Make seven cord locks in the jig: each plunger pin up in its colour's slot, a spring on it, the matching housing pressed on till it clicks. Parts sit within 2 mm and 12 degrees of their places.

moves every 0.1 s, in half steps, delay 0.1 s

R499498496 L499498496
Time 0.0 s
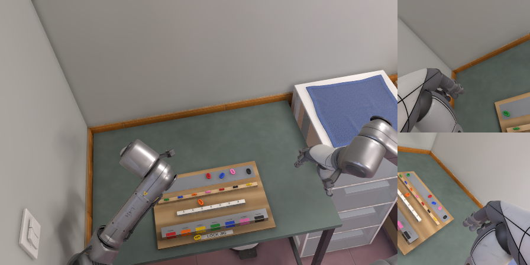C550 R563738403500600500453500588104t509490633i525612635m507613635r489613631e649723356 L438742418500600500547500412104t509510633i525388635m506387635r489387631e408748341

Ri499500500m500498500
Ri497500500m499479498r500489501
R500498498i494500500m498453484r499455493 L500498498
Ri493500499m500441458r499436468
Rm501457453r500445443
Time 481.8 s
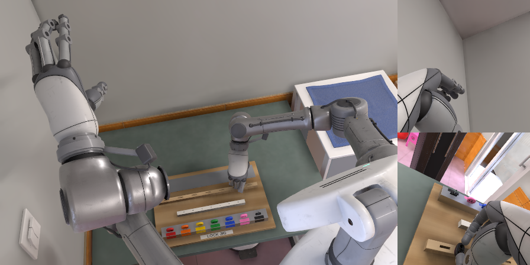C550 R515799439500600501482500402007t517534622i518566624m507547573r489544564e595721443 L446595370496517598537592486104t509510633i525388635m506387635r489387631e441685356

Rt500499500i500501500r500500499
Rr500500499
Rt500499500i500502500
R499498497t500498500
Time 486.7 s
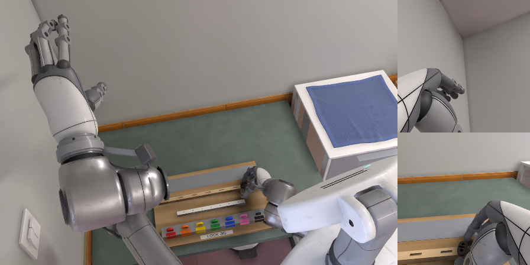C550 R516802439442581511519500598016t516528622i518573624m507547580r489544571e612776359 L446595370496517598537592486104t509510633i525388635m506387635r489387631e441685356

Rt501505500i501495500
Rt501505500i500495500
Rt500501500i500499500
Rt500503499i500497498r501500499
Ri500496498m500500497r500500497
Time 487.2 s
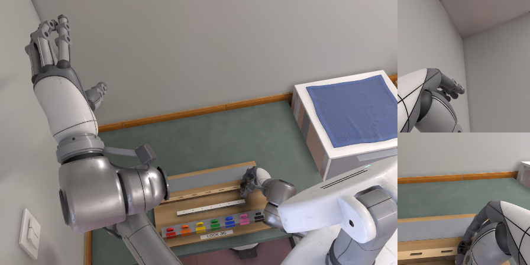C550 R516802439442581511519500598010t517532623i518569624m507547580r489544571e612777359 L446595370496517598537592486104t509510633i525388635m506387635r489387631e441685356

Rt500504499i500495498
R501494498t500505499i501495499m500500496r500500497
R501488498t500505499m500500497r500500497
R501480498501496498500t500505499m500500497r500500497
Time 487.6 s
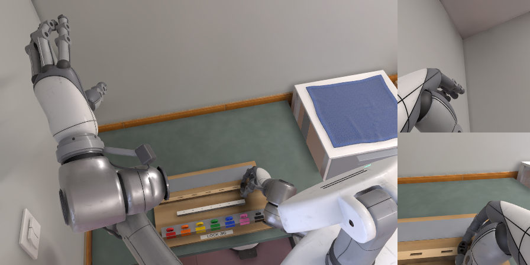C550 R516801439443581511519500598010t517532622i518568624m507547576r489544568e612777359 L446595370496517598537592486104t509510633i525388635m506387635r489387631e441685356

R502476494499492493500t500503499i500497499m500500497r500501497
R503476486498476478500
R505478478502458464500e530478590
R505478472508442449500e534468613
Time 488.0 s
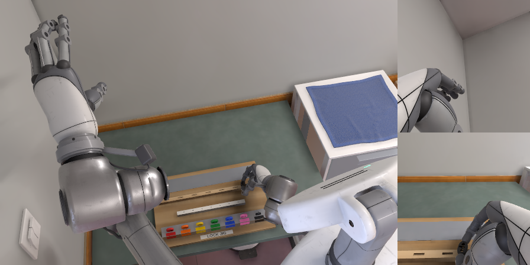C550 R516797437450587505507499600010t517532622i518569624m507547573r489545565e616774369 L446595370496517598537592486104t509510633i525388635m506387635r489387631e441685356

R506476464513434441500e524460620
R507476457521430439500t500504499i501496498
R507480455526428442500t500505499i501495498
R509486452535426445500t500505499m500501499r500500499
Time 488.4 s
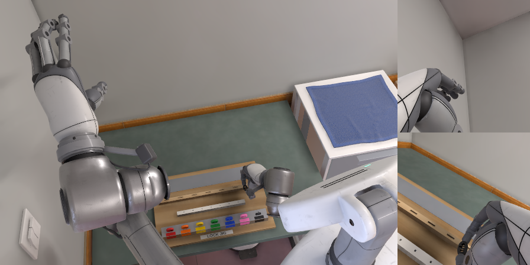C550 R519794430489599502460494591010t517532622i518568624m507547573r489545565e620766391 L446595371496517598537592486104t509510633i525388635m506387635r489387631e441685356

R510492450542424450500t500506498i501495498m500501498r500501498e514458573
R512498449547424459500t500506498e521458558
R515502448551424465500t500506498m500500498r500501498e531458545
R519504447557424471500t500505499e543458533
